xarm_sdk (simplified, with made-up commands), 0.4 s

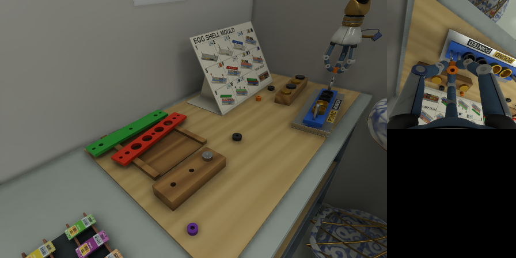R 391 -131 136, 3 0 -100, 1 100 0, 17, tips 0 -15 146, 16 9 146, -14 8 146. Base. Camera 203 824 425, 60 -58 -55, -72 -70 -5
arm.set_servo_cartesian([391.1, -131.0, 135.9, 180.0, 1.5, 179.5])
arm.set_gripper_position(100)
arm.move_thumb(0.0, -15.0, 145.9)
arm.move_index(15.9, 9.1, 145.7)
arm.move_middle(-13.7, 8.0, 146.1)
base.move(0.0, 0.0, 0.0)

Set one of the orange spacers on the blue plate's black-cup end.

arm.set_servo_cartesian([391.3, -132.5, 131.5, 179.9, 1.3, 179.4])
arm.set_gripper_position(13)
arm.move_thumb(0.0, -7.2, 142.1)
arm.move_index(6.0, 3.6, 140.7)
arm.move_middle(-3.7, 2.0, 141.0)
base.move(0.0, 0.1, 0.0)
